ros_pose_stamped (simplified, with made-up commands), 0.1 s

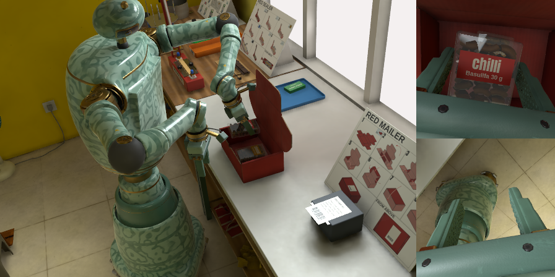R 366 -228 955, 2 0 -100, -1 -100 0, 56. L 471 67 912, 35 13 -93, 35 -94 0, 74. Base. Camera 706 -1273 1845, -23 78 -58, 97 20 -13
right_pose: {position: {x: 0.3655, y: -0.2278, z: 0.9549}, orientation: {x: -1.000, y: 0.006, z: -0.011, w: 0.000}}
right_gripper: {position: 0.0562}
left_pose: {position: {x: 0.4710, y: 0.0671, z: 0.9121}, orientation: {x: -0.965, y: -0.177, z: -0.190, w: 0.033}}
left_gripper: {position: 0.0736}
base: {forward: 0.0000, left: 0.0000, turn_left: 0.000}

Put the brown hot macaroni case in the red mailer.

right_pose: {position: {x: 0.3655, y: -0.2270, z: 0.9550}, orientation: {x: -1.000, y: 0.006, z: -0.011, w: 0.001}}
left_pose: {position: {x: 0.4878, y: 0.0552, z: 0.8815}, orientation: {x: -0.962, y: -0.184, z: -0.198, w: 0.031}}
left_gripper: {position: 0.0682}
